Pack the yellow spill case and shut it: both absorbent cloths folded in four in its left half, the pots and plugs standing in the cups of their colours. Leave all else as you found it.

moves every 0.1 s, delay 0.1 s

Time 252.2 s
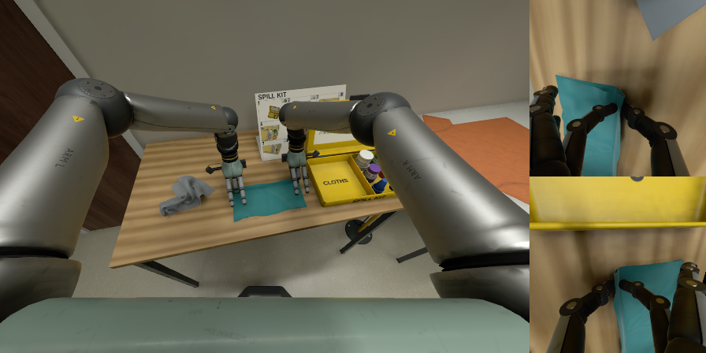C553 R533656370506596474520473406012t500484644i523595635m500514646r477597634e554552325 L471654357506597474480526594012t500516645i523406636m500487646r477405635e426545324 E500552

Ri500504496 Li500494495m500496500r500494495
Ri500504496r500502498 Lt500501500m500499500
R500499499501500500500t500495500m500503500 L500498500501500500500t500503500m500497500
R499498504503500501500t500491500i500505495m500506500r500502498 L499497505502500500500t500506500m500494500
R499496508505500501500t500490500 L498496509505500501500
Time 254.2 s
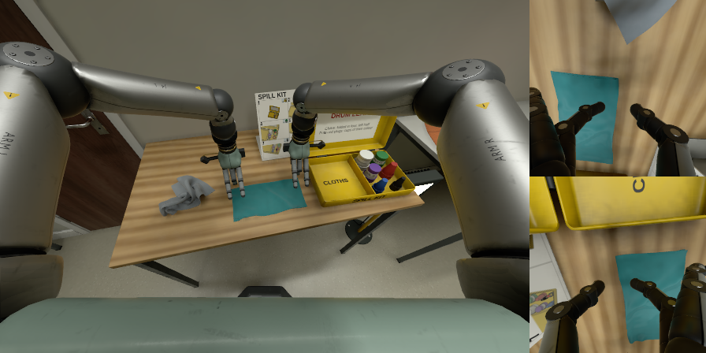C553 R531641372500600501509501400037t500472645i523598633m500526646r477601631e578539322 L470638362501600500481501598036t500527645i523397629m500474646r477398629e418532320 E500552

R485502476504528502500 L512501500499516500500
R483502474504530503500 L516502500498522499500
R482503473504532504500e506509500 L519502500498528499500e526498505
R482503473504532504500 L521502501498531499500e530495504
R483503473503532505500 L522502501498532498500e527501504
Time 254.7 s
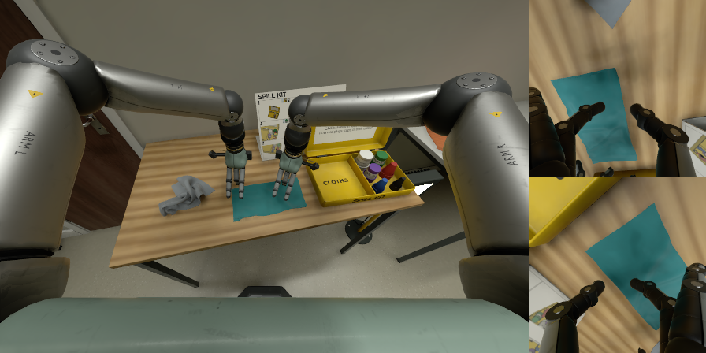C553 R522642361498600509461507408037t500472645i523598633m500526646r477601631e583542321 L477640362501600496516504599036t500527645i523397629m500474646r477398629e426531322 E500552

R482502472503532506500 L522503501498532498500e525509505
R481502473503532506500 L522503501498532498500e526508504
R481503474503531506500 L521503501498532498500e528508503
R482504473503531507500 L521503500497532497500e526510502
R484506476503528507500e489504503 L521503500497531496500e526509501
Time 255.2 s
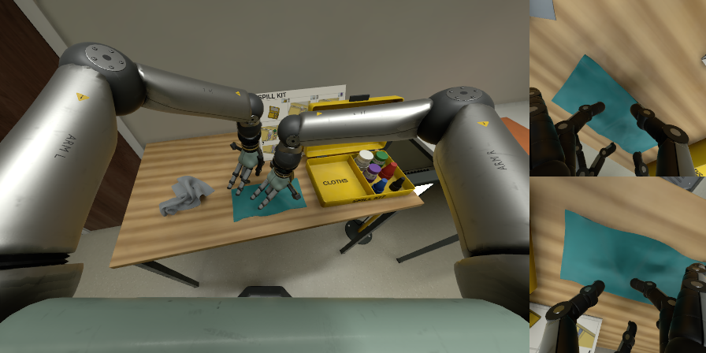C553 R511645345495598519412505452037t500472645i523598633m500526646r477601631e581550322 L490642363500600491574506567036t500527645i523397629m500474646r477398629e443534324 E500552

R486511480502523506500e486501503 L521504501498531496500e526512501
R490515485501516504500e489507503 L518506500498528497500e525512500
R494519490500509503500e494514502 L515511500499523497500e522514500
R498517496500504501500 L511515500499516498500e516518501
R499513498 L506518499499509499500e512520501
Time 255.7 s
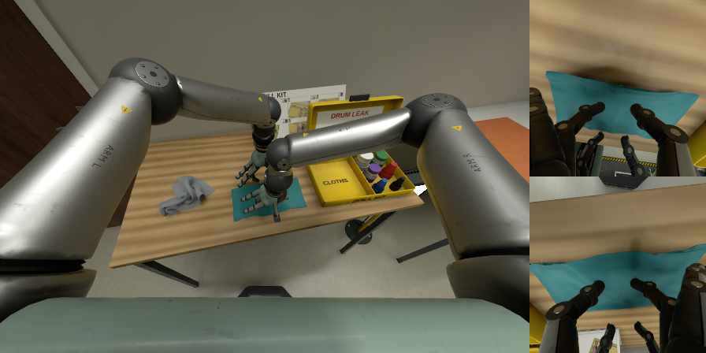C553 R506652338494597523402498482037t500472645i523598633m500526646r477601631e576552324 L500645364500599487597503525036t500527645i523397629m500474646r477398629e453539324 E500552

R500508498500501500500 L503517499500504499500e507518501
R500503499 L500513499e503516501
L499507498
hold
L500500499
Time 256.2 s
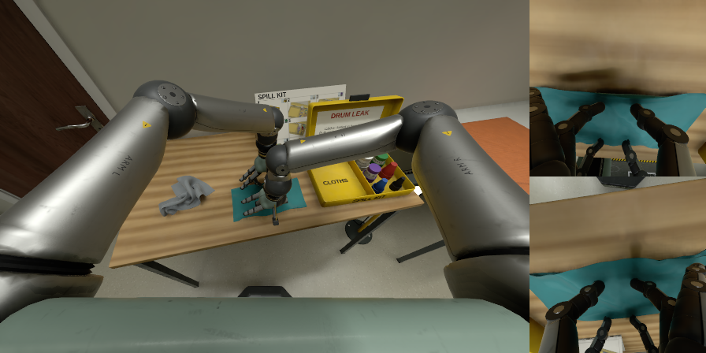C553 R506656337494597523401498484037t500472645i523598633m500526646r477601631e576555324 L502654364500599486599502516036t500527645i523397629m500474646r477398629e455546324 E500552

hold
hold
R500501499 L499501498
R502506499501499500500 L499506497500501500500
R502508499 L499509497
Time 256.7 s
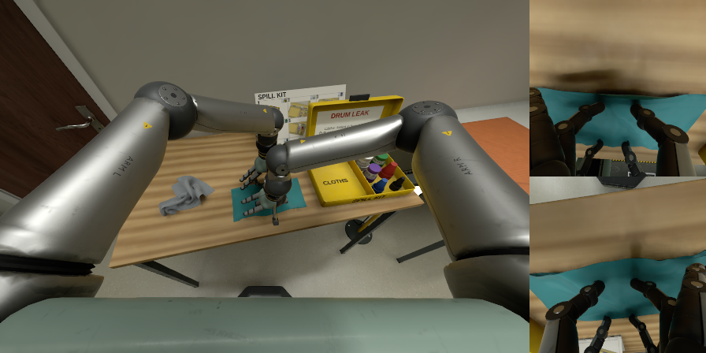C553 R506656337494597523401498484037t500472645i523598633m500526646r477601631e576556323 L502654364500599486599502516036t500527645i523397629m500474646r477398629e455547325 E500552

R501506499 L499507498
R500504499 L499504499
L499504498
R499503499t500499501
hold
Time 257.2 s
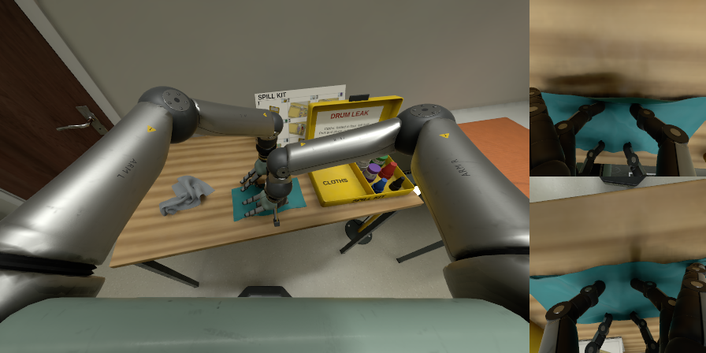C553 R507658338495597525401499483036t500473644i523598633m500526646r477601631e576556324 L502657364501599486599501516035t500527645i523397629m500474646r477398629e456549325 E500552

Rt500501501m500498500r500502498 Lt500498500m500502500
Rt500503501m500495500 Lt500496500m500504500
R500502499t500504501
Rm500495500 Lm500504500
Rt500504500m500495500 Lt500496500m500504500
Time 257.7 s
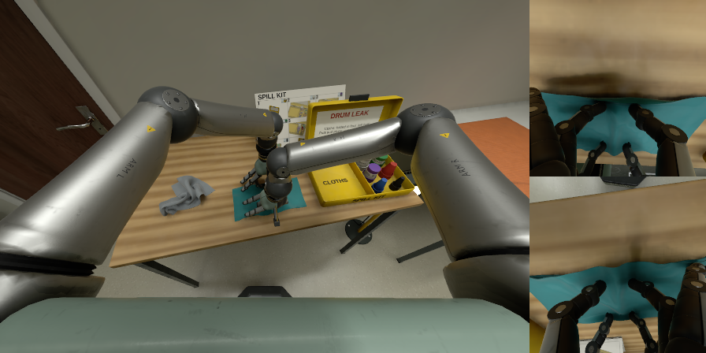C553 R507658338495597524401499483029t500475645i523598633m500521646r477600631e576556324 L502657364501599486599501516030t500524644i523397629m500477646r477398629e455549325 E500552

Rt500505500m500495500 L497503498m500504501
Rm500495500 Lt500496501m500504501
Rt500505500m500495500 Lm500504500
Rt500504500m500495500 Lt500496500m500505500
Rt500504500m500495500 Lt500495500m500505500
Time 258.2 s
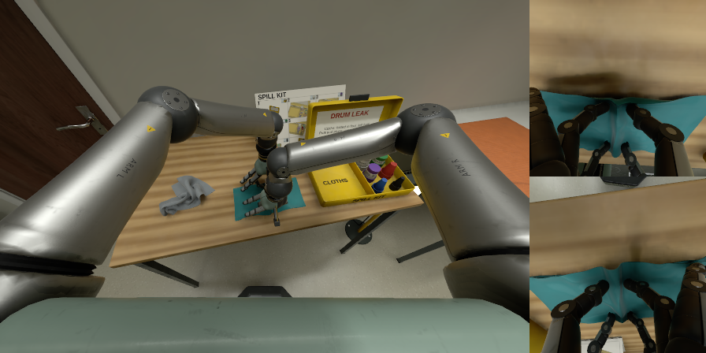C553 R507658338495597524401499483019t500479645i523598633m500515647r477600631e576556324 L502657364501599486599501516023t500521645i523397629m500481647r477398629e456548325 E500552

Rt500504500m500495500 Lm500505500
Rt500504500m500495500 Lt500496500m500505500
Rm500495500 Lt500496500m500505500
Rt500503501m500495500 Lt500496500m500505500
Rt500503501m500495500 Lt500496500m500505500
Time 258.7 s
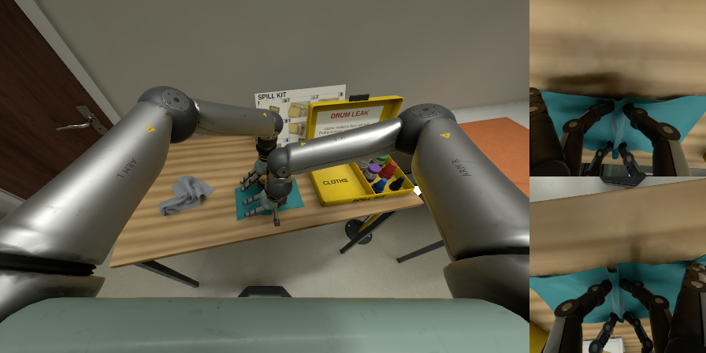C553 R507658338495597524401499483008t500483644i523598633m500509647r477600631e576556324 L502657364501599486599501516010t500516644i523397629m500488646r477398629e456549325 E500552

Rt500504501m500494500 Lt500496500m500505500
Rt500499500m500494499 Lt500496500m500505500
Rm500493499 Lt500496500m500505500
Rt500506498i500504496m500491496r500502498 Lt500498500m500503499
Rt500511496i500501499m500485492r500499501 Lt500493497i500502502m500511495r500503503
Rt500516494i500498502m500479488r500496504 L499503499t500488495i500505505m500518491r500506505
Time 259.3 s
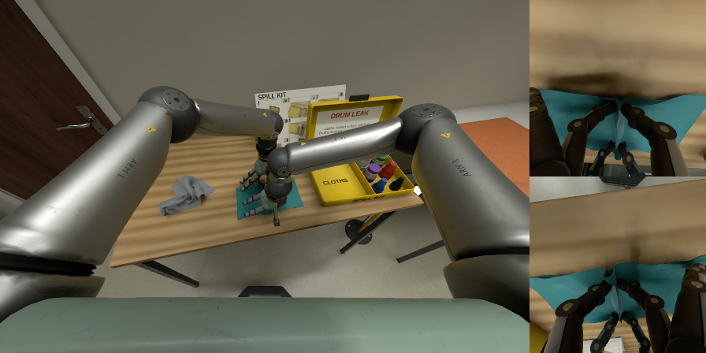C553 R507657338494597524402499483004t500484645i523598633m500505647r477600632e576556324 L502657364501599486599502516004t500513645i523397629m500492647r477398629e456549325 E500552

Ri500496503m500482490r500493505 Lt500487495i500508507m500519491r500506505
Rt500513495i500495503r500493505 Lt500488495i500507506r500506505
Ri500495503r500493505 Li500506505r500506505
Ri500493504r500493504 Li500506505r500506505
Ri500493504r500493504 Lr500506504
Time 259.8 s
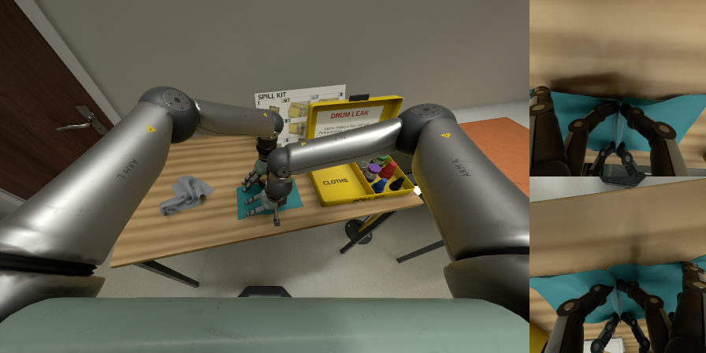C553 R507658338494597524401499483000t500486644i523591638m500503646r477591638e576556324 L502657364501599486599502516001t500512644i523406637m500493646r477406636e456549325 E500552

Ri500493504r500494504 Li500504503
Ri500493504r500493504 Lr500503502
Ri500494503 Lr500504503
R499501498i500495502r500498501
Rr500499500 Lr500501501e501507501
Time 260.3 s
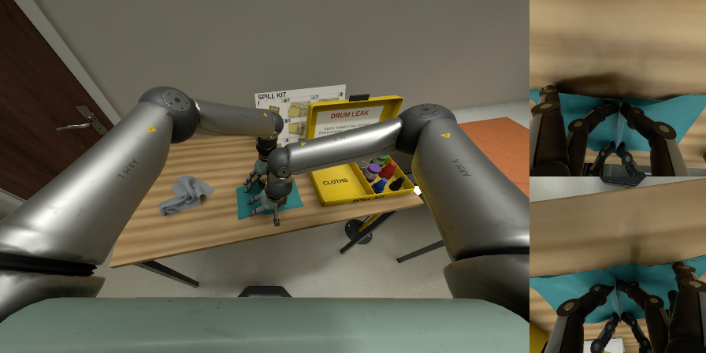C553 R507658338494597524401499483000t500486644i523582643m500503646r477581644e576556324 L502657364501599486599502516001t500512644i523411640m500493646r477412641e456549325 E500552

R499500499i500497502r500499500 L498501498r500498499
R499499499 L498500498
R499498498i500497501r500497501 L498499499
R499497498i500498501 L498498499
R500497499 L498497498
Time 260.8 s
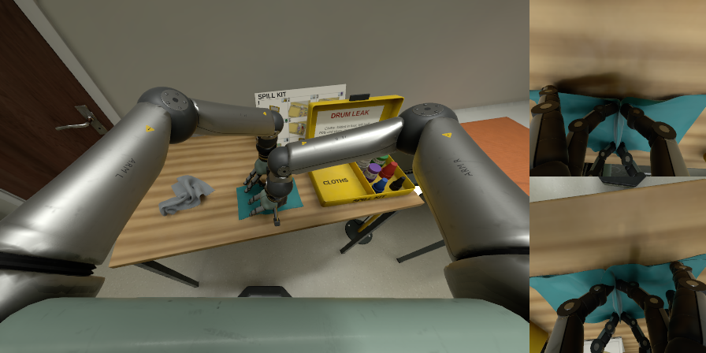C553 R507657338494597524402498483000t500486644i523579645m500503646r477579644e577556323 L502656364500599486599502516001t500512644i523411640m500494646r477412640e455549325 E500552

R500496499i500499500 L499495498
R499493499 L499493499
R499489499 L500489499
R500485498 L500485499
R500484498 L499484499
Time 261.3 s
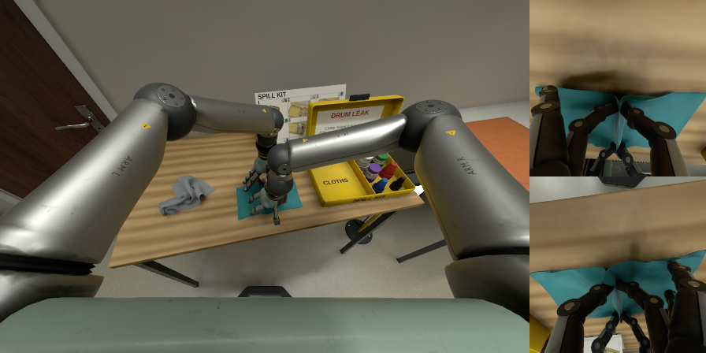C553 R507653337494597524401498483000t500486644i523577645m500503646r477578645e577553323 L502652363500599486599502516001t500512644i523411640m500494646r477411640e454545324 E500552

R500487499 L499487498
R500492499 L499491499
hold
R499498499
R499499499
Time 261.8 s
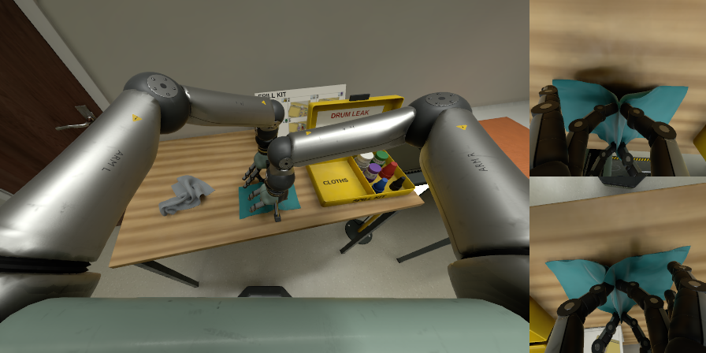C553 R507648337494597524401498483000t500486644i523577645m500503646r477578645e578551323 L502648364500599486599502516001t500512644i523411640m500494646r477411640e453543325 E500552

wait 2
Ri500501500
Rt500509496i500506497m500488493r500506497
Rt500502499i500517491m500502498r500514492
Rt500497500m500512500r500519489
Rt500495501i500517489m500514501r500515490
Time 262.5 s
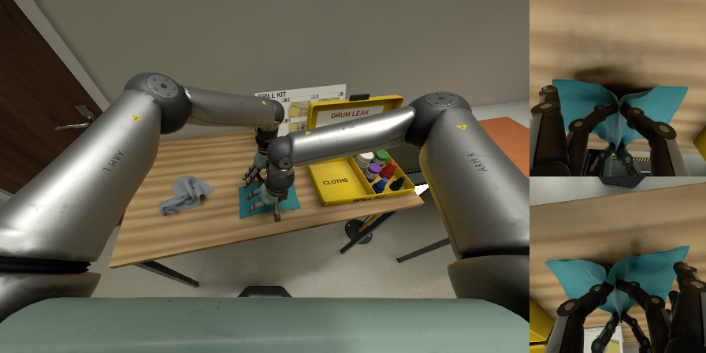C553 R507648337494597524401498483003t500486644i523591638m500506645r477590639e577551323 L502648364500599486599502516001t500512644i523411640m500494646r477411640e453543324 E500552

Rt500494501i500511491m500513501r500511492
Rt500497501i500508493m500506501r500508494
Rm500501500
R500500499
R500504499
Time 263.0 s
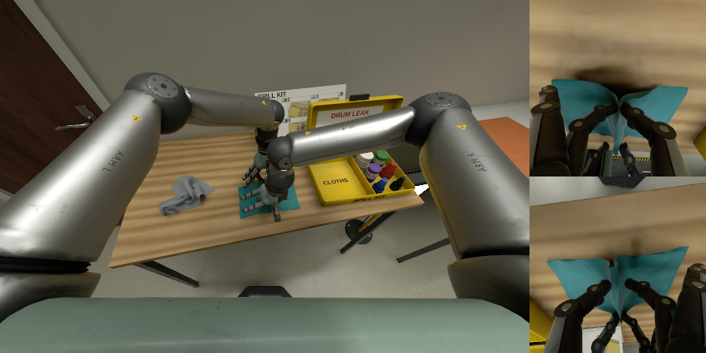C553 R507648337494597524401498483019t500481645i523599633m500518647r477602629e577551323 L502648364500599486599502516001t500512644i523411640m500494646r477411640e454543324 E500552

R501508499
R501509499
R501508500
R500505499
R500501499
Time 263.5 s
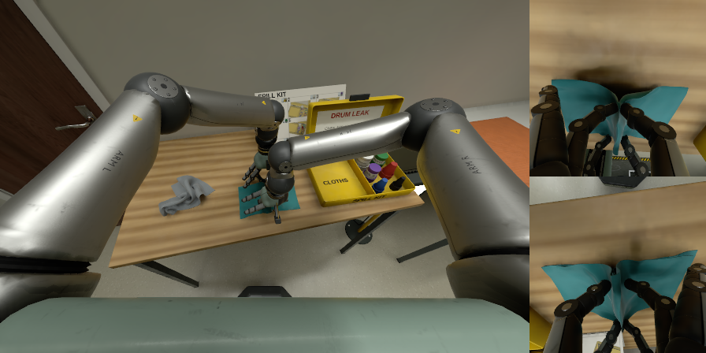C553 R507653337494597524401498483018t500481645i523599633m500517646r477603629e577554323 L502648364500599486599502516001t500512644i523411640m500494646r477411640e453543324 E500552

hold
Rt500502500m500499500
Rt500505500m500495500
Rt500505500
Rt500505500m500495500
Rt500505500m500495500
Rt500505500m500495500
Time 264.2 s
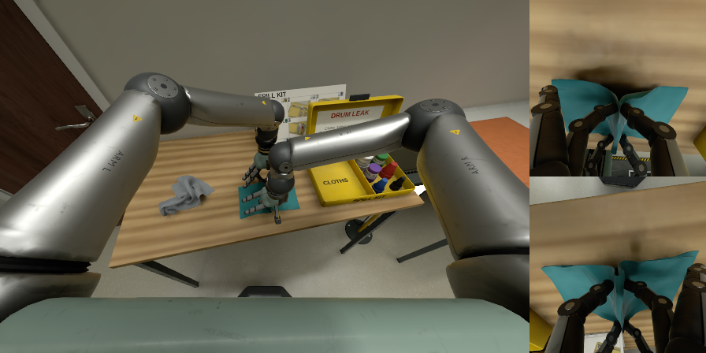C553 R507653337494597524401498483010t500486645i523599633m500513647r477603629e578554323 L502648364500599486599502516001t500512644i523411640m500494646r477411640e454543324 E500552

Rt500505500m500495500
Rt500506500m500495500
Rt500506500m500494500
Rt500507499m500493499
Rt500505498m500494498
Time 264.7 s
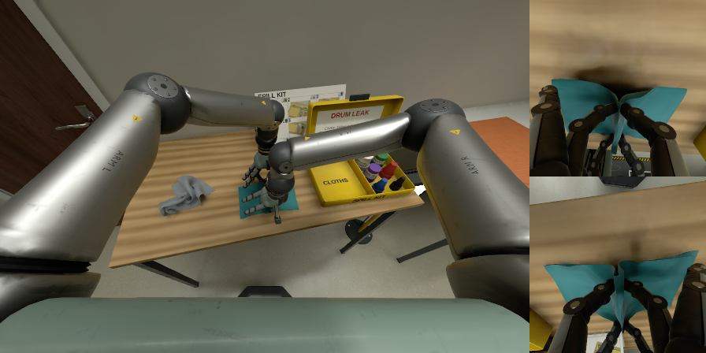C553 R507653338494597524401498483001t500490647i523599633m500509649r477603629e578554323 L502648364500599486599502516001t500512644i523411640m500494646r477411640e454543324 E500552

Rt500511495i500502498m500486493r500498502
Rt500515493i500499501m500479490r500495505
Rt500517492i500496503m500476488r500494505
Ri500494504r500493505
Ri500494504r500494505
Ri500493504r500493505
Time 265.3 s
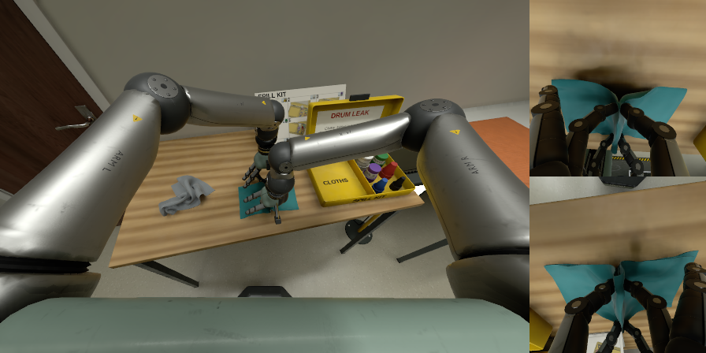C553 R507653337494597524401498483000t500491646i523592637m500509648r477595635e578554323 L502648364500599486599502516001t500512644i523411640m500494646r477411640e454543324 E500552

Ri500493504r500493504
Ri500493504r500494504
R499499499i500493504r500493504 L499498498
R498494498i500493504r500493504 L498494498
R495488497i500494503r500495503e497491501 L496488497e493498501
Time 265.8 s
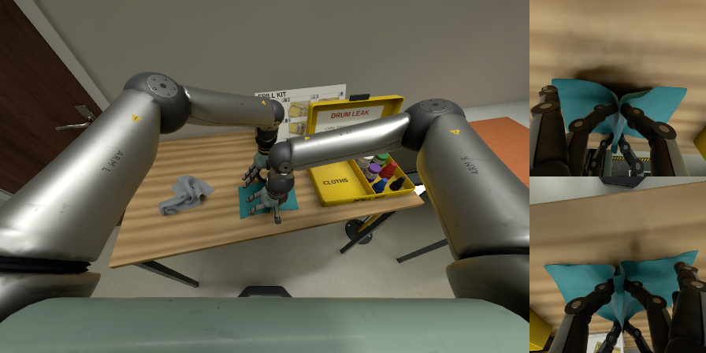C553 R507653337494597524401498483000t500491646i523583642m500509648r477586641e578554323 L501647363500599486599502516001t500512644i523411640m500494646r477411640e453543324 E500552

R492478495r500496502e494484501 L492478496e489489500
R489469493i500497501r500497501e490474501 L488470494e485482499
R484466491e484467500 L484467493e481478498
R480468490500500500500r500498501e480470500 L480468491
R474476487r500498501e472471499 L475474489
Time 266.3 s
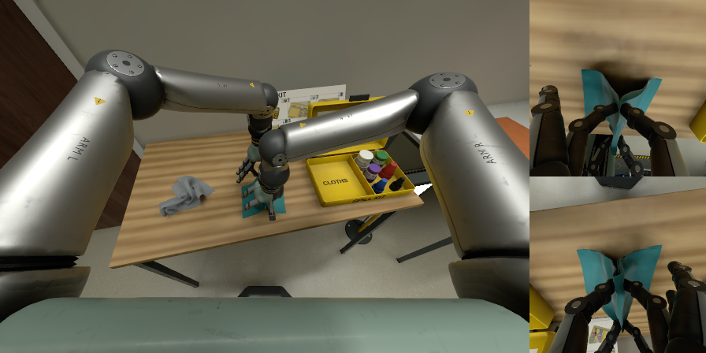C553 R501639335494597524401498483000t500491646i523578645m500509648r477580644e573543324 L496635361500599486599502516001t500512644i523411640m500494646r477411640e445535324 E500552

R468482485499500500500e467476499 L470480487
R465486484e465487499 L466485485
R464487483e464492498 L466486485
R464488482e461485494 L466486485500499500500
R464488482e460482491 L466486484
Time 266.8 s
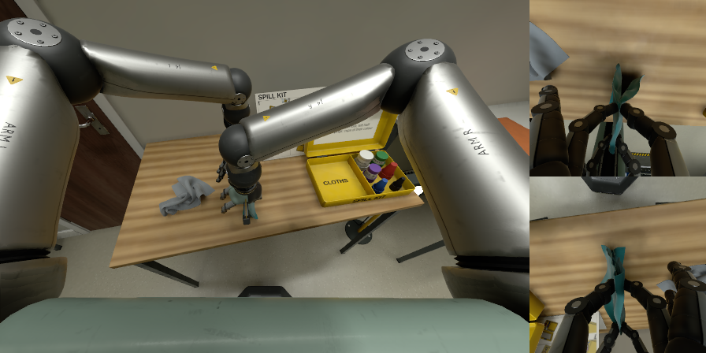C553 R482630326494597524401498483000t500491646i523577645m500509648r477578645e550530322 L477624353500599486599502516001t500512644i523411640m500494646r477411640e422525319 E500552

R465489483e464489491 L467487485
R467490483e471496493 L469488486
R476492487e478499494 L477490490
R485494491e486499496 L485493494
R494497495e495500499 L494496498
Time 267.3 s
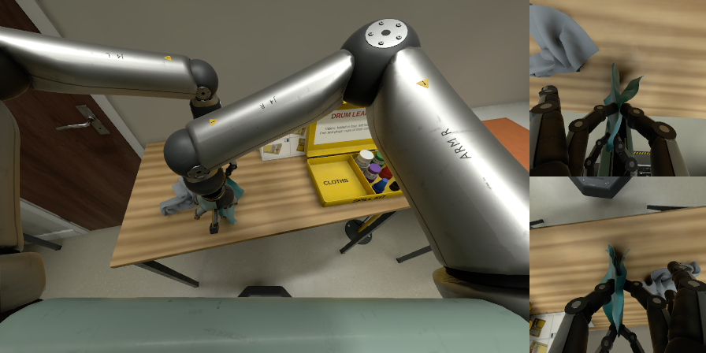C553 R467625321494597524401499483000t500491646i523577645m500509648r477578645e537526318 L463619347501599486599502516001t500512644i523411640m500494646r477411640e410521314 E500552

Re499501500 L500498500
hold
hold
hold
B500498500
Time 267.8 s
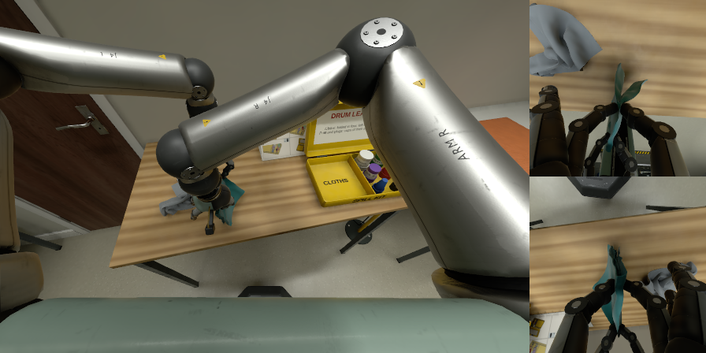C553 R466625320494597524401498483000t500491646i523577645m500509648r477578645e534526318 L462618347500599486599502516001t500512644i523411640m500494646r477411640e407521313 E500552

B502492501
B506482501
B510471501
B512461502
B515453503
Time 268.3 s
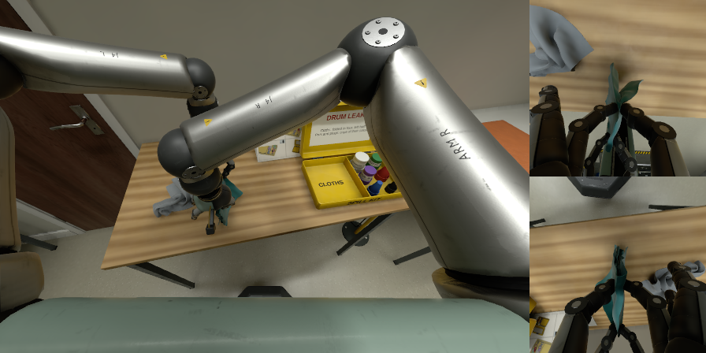C553 R467625320494597524401498483000t500491646i523577645m500509648r477578645e537526318 L463619347500599486599502516001t500512644i523411640m500494646r477411640e410521313 E500552

B517446503
B518443503
B519439503
B520438503
B520438503
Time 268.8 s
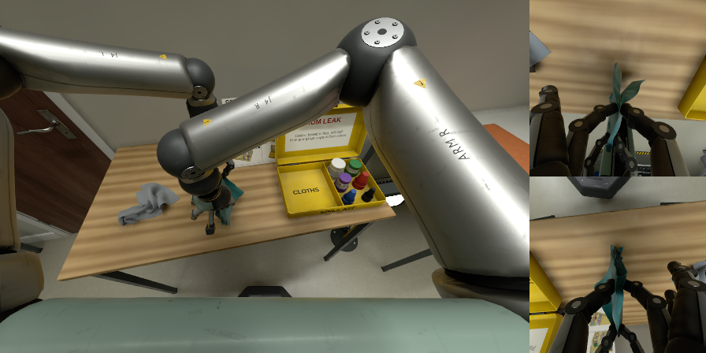C553 R466625320494597524401498483000t500491646i523577645m500509648r477578645e535526318 L462618347500599486599502516001t500512644i523411640m500494646r477411640e408521313 E500552

B519438503
B518443503
B517447503
B514455502
B511463502
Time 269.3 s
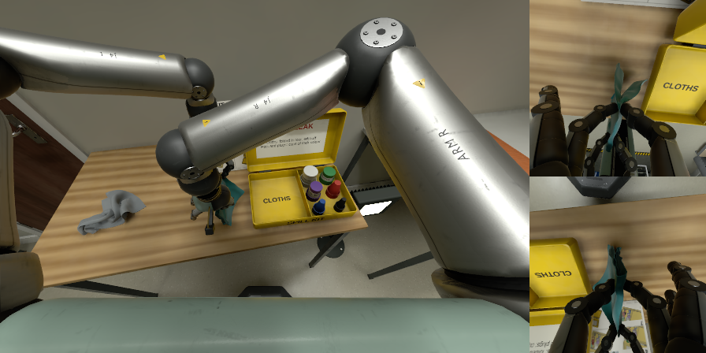C553 R465625320494597524401498483000t500491646i523577645m500509648r477578645e533525317 L461618347500599486599502516001t500512644i523411640m500494646r477411640e406521312 E500552

B509472502
B506482501
B503491500
hold
hold
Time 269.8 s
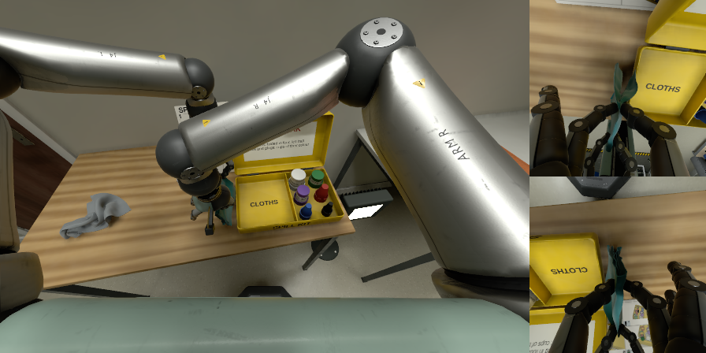C553 R465625320494597524401498483000t500491646i523577645m500509648r477578645e534525317 L462618347500599486599502516001t500512644i523411640m500494646r477411640e407521313 E500552

hold
hold
hold
R502499499 L502499499
R501499499
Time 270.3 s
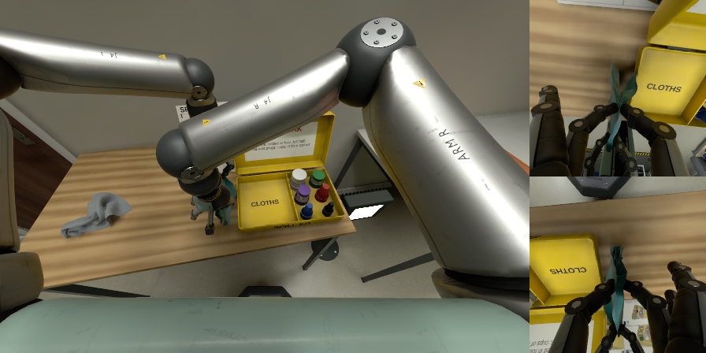C553 R466624320494597524401498483000t500491646i523577645m500509648r477578645e534525317 L462618346500599486599502516001t500512644i523411640m500494646r477411640e407521313 E500552

hold
hold
hold
hold
hold
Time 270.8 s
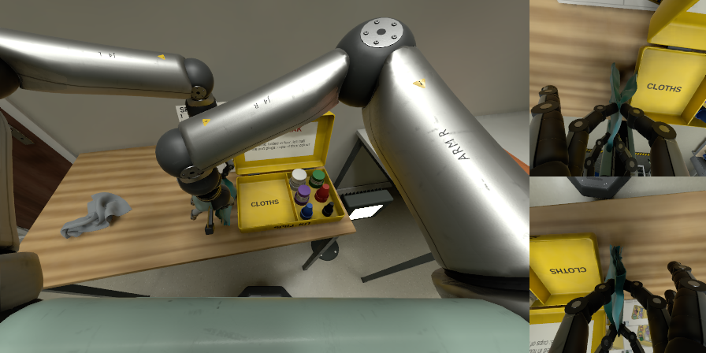C553 R466624320494597524401498483000t500491646i523577645m500509648r477578645e535526318 L462618347500599486599502516001t500512644i523411640m500494646r477411640e407521313 E500552

hold
hold
hold
hold
hold
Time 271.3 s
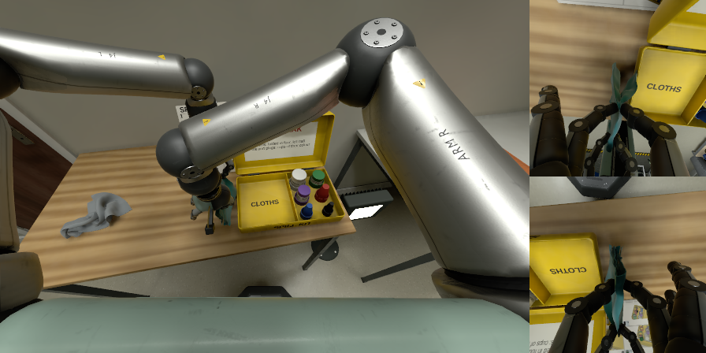C553 R466625320494597524401498483000t500491646i523577645m500509648r477578645e535526318 L462618347500599486599502516001t500512644i523411640m500494646r477411640e407521313 E500552

hold
hold
hold
hold
hold
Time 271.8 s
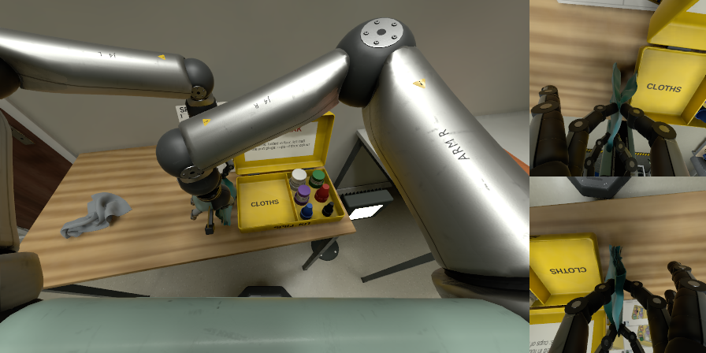C553 R466625320494597524401498483000t500491646i523577645m500509648r477578645e535526318 L462618347500599486599502516001t500512644i523411640m500494646r477411640e407521313 E500552

R505502499 L506501500
R510505501 L511505502
R518509503 L518509504
R524512504 L524512505
R526514505 L528514506
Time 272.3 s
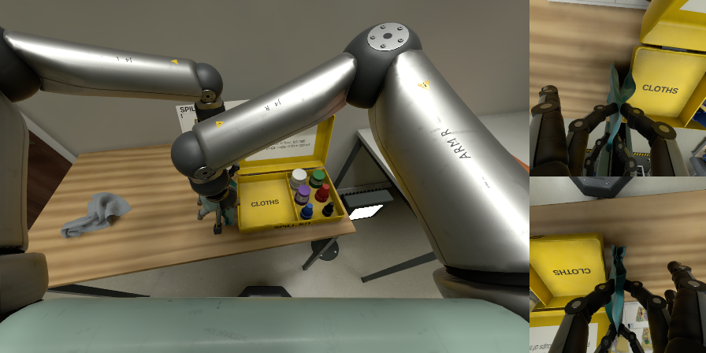C553 R471628322494597524401498483000t500491646i523577645m500509648r477578645e538527319 L467622348500599486599502516001t500512644i523411640m500494646r477411640e411522315 E500552

R527515506500499500500 L529516506
R527514506 L528515506500499500500
R528514506e525506505 L528515506
R528513506e526505504 L529515506
R527512506e525506503 L529514506501500500500
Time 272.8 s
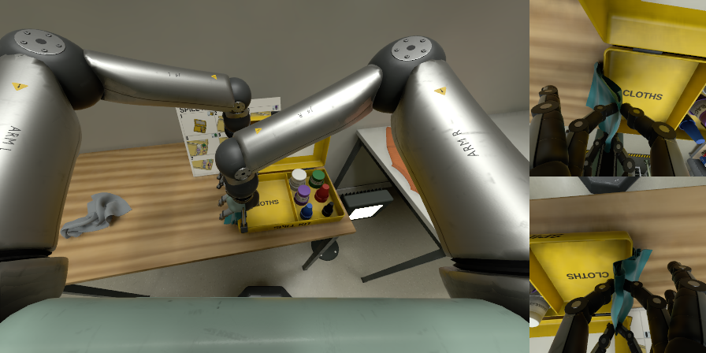C553 R487637325494597523402498482000t500491646i523577645m500509648r477578645e553531323 L484631352500599485599502517001t500512644i523411640m500494646r477411640e428530322 E500552

R527512506 L529514506
R527512506 L529514506
R526513506 L527515506
R524516505 L526518505
R523518504 L524520504
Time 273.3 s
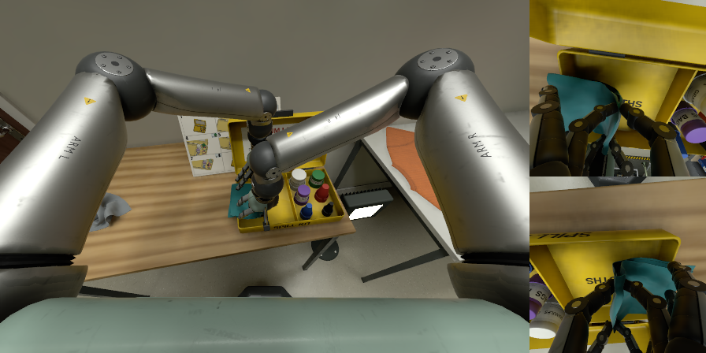C553 R501644329494597523402498482000t500491646i523577645m500509648r477578645e566536323 L499640356500599486599502517001t500512644i523411640m500494646r477411640e444538325 E500552

R522519503 L523522503
R520519503e517510499 L521522503
R519518503 L519520503
R514513502 L514515502
R509508500 L509509500
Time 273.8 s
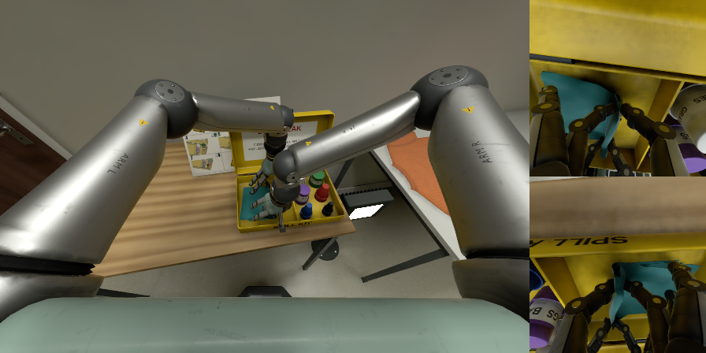C553 R511654331494597523402498482000t500491646i523577645m500509648r477578645e575541323 L510651358500599486599502517001t500512644i523411640m500494646r477411640e458547324 E500552

Rt500510494i500507497m500484491r500506497 L504504499t500493497i500496497m500511494r500497498
R500501499t500498497i500514492m500498496r500514492 Lt500502499i500492494m500498498r500494495
Rt500490499i500518489m500509499r500518489 Lt500508500m500488500r500488491
Rt500488499m500511499r500517489 Lt500509501i500487489m500487501r500490492
Rt500489500i500511492m500511501r500512491 Lt500508501m500489502r500490492
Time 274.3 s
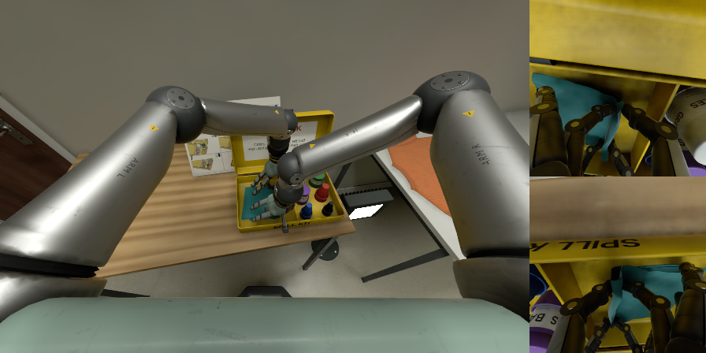C553 R512655331494597523402498482013t500484645i523594636m500515646r477595635e576542323 L511652358500599486599502517014t500517644i523406636m500486646r477404635e459548324 E500552

Rt500494500i500508494m500505500r500507494 Lt500504501m500495501
Rt500498500 Li500493494r500497497
Ri500504497r500502498 Li500496496
R501498499 L500498499i500496496
R502495500 L501495500i500499499r500497497
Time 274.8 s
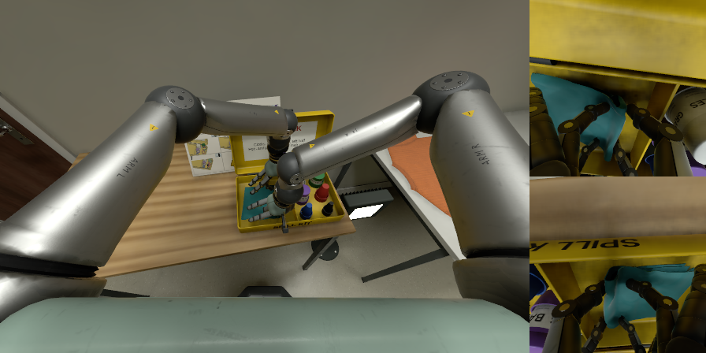C553 R513655331494597523402498482023t500479645i523603629m500519646r477602629e576542323 L512652358500599486598502517022t500521645i523398630m500481647r477400632e459548324 E500552

R502486500 L501486500
R500475498 L500475498
R499463493 L498463497
R498457488e504469493 L497458495
R497461486e501471493 L496461494
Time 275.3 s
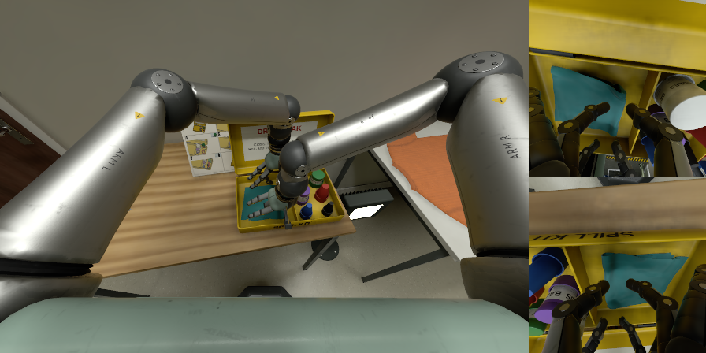C553 R513642329493597523402498482023t500479645i523603629m500519646r477602629e579535321 L512640358500599486599502517022t500521645i523397629m500481647r477400631e457541323 E500552

R497471486e498478494 L495470494
R497484491500500500500e499489497 L496484496
hold
hold
hold
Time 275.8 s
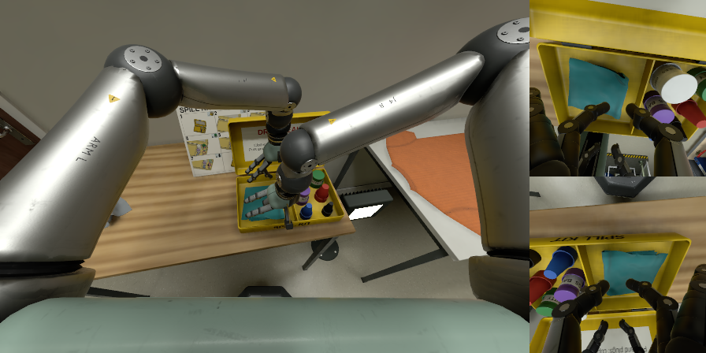C553 R512633325493597523402498482023t500479645i523603629m500519646r477602629e579526319 L510630357500599486599502517022t500521645i523397629m500481647r477400631e454533323 E500552

R500499499500496499500t500498500m500502500 L496498498500496501500t500501500m500498500
R499499498500491498500t500494500m500506500 L492498497501491501500t500505500m500495500
R499499499500485496500t500492500m500508500 L487498496501485502500t500508500m500492500
R499499500499479494500t500493500 L481498496501479503500t500508500m500493500
R499499500499473493500 L476498496502473503500e475497501
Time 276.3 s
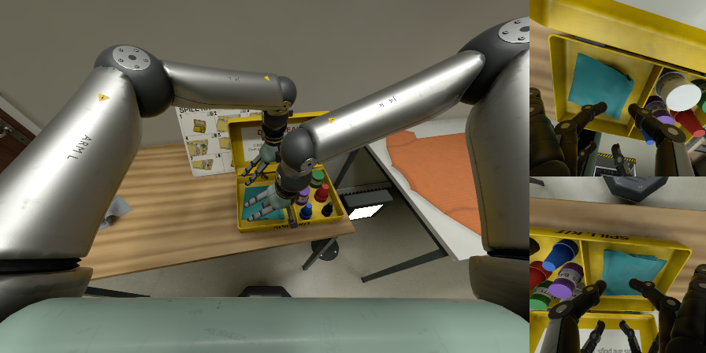C553 R512633325494597522406502466034t500474645i523603629m500525646r477602629e579526319 L506630356500599487594504534033t500526645i523397629m500475647r477400631e450534324 E500552

R499499499499469493500 L473498495502468503500e472495500
R499499498499468493500 L473498494502467503500e470497499
R499500499499468493500 L472498494502467504500e473497498
R500500499498467493500 L472498496502467504500e475496497
R500499499498467494500 L473499497502467503500e475499497
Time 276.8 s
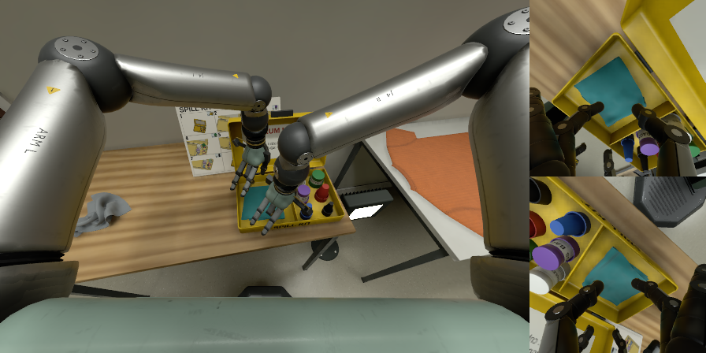C553 R512632325496599515447510416040t500470645i523603629m500528646r477602629e577523318 L491629354500600492553507584040t500530645i523397629m500472647r477400631e431531323 E500552

R500499500498467495500 L473500497502466502500
R500499500498467495500e495493498 L473500497502467502500
R499499499498467495500 L473499498501467502500e478496494
R499499499498467496500 L472498498501466502500e479494493
R500500499498468496500 L473498497502467502500e477500493
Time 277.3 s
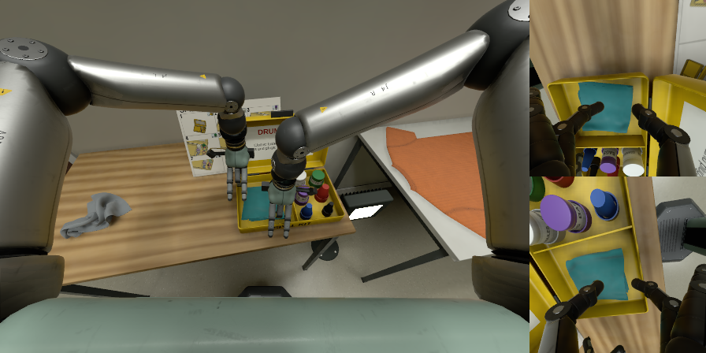C553 R512632326497600509502509400040t500470645i523603629m500528646r477602629e575520317 L477629353501600495498505600040t500530645i523397629m500472647r477400631e419531320 E500552

R500500499498467497500 L474498497502468502500
R500499499497467497500 L476498498502471501500
R501499500497468497500 L480498499501475501500
R500499499498471498500 L486499499501482500500
R500499499498475499500 L491499498501489500500e496497497
